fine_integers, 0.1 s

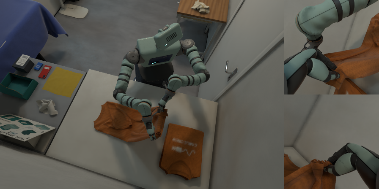R 739 -227 295, 49 17 -86, 86 -24 44, 0, tips 13 30 105, 18 43 106, 3 42 106. L 575 -126 294, 36 -5 -93, -53 81 -25, 2, tips 12 -27 105, 18 -42 105, 1 -42 106. Base. Camera 896 -350 1315, -40 11 -91, 24 97 1
73909,-22677,29469,22211,18066,7527,9,1269,2978,10493,1776,4262,10566,348,4231,10608,57479,-12590,29416,-8475,26654,-2247,183,1239,-2739,10530,1792,-4173,10539,129,-4190,10579,0,0,0

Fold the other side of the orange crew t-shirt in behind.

73227,-23849,29484,22263,18018,7878,0,1484,5450,9414,1595,2516,9747,403,3370,10142,56793,-13777,29553,-8386,26513,-2104,0,1563,-5422,9436,1520,-2525,9724,381,-3248,10068,10,3,2
